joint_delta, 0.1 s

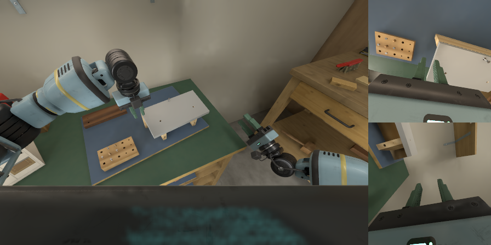R joints 64 65 -103 109 -92 -52 -117, 471 -250 152, 84 51 19, -17 -9 98, 40. L joints 81 35 -68 100 72 -103 92, 479 181 183, 8 4 -100, 55 -84 1, 20. Torso joints 512. Base. Head 0 50. Camera 97 0 583, 64 0 -77, 0 -100 0

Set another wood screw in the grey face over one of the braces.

R500500500501501500499500 L444579528575510506645500 B500500500
